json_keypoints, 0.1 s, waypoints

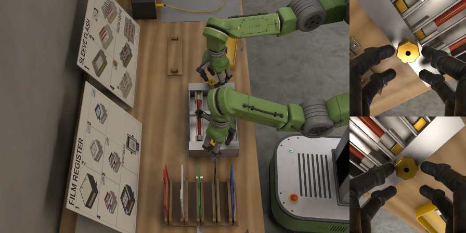R 543 -21 79, 0 0 -100, 78 -62 0, 33, tips 18 -24 146, 18 25 147, -18 24 147, -18 -24 147. L 518 251 79, 0 0 -100, -53 -85 0, 34, tips 19 25 146, 18 -25 146, -18 -24 146, -18 24 146. Base. Camera 540 963 1349, 9 -54 -84, -99 -9 -4
{"right": {"points": [543.5, -20.3, 199.2, 522.9, -4.5, 79.1, 564.1, -37.2, 79.3], "thumb": [18.1, -24.1, 146.4], "index": [18.4, 24.5, 146.8], "middle": [-18.4, 24.3, 146.8], "ring": [-18.4, -24.3, 146.7]}, "left": {"points": [517.7, 251.1, 199.0, 504.0, 228.2, 79.0, 532.3, 273.7, 79.0], "thumb": [18.5, 24.8, 146.4], "index": [18.4, -24.9, 146.2], "middle": [-18.4, -24.2, 146.5], "ring": [-18.4, 24.3, 146.3]}, "base": [0.0, 0.0, 0.000]}

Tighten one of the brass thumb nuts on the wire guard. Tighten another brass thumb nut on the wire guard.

{"right": {"points": [542.5, -19.5, 199.2, 521.9, -3.2, 79.2, 563.2, -36.7, 79.3], "thumb": [18.1, -25.0, 146.4], "index": [18.4, 25.5, 147.0], "middle": [-18.4, 22.7, 146.0], "ring": [-18.4, -24.0, 146.1]}, "left": {"points": [518.2, 252.0, 198.3, 504.3, 229.5, 78.3, 532.8, 274.2, 78.3], "thumb": [18.5, 24.6, 146.3], "index": [18.4, -25.4, 146.1], "middle": [-18.4, -23.1, 145.4], "ring": [-18.4, 23.7, 146.3]}, "base": [-0.5, -0.1, 0.000]}
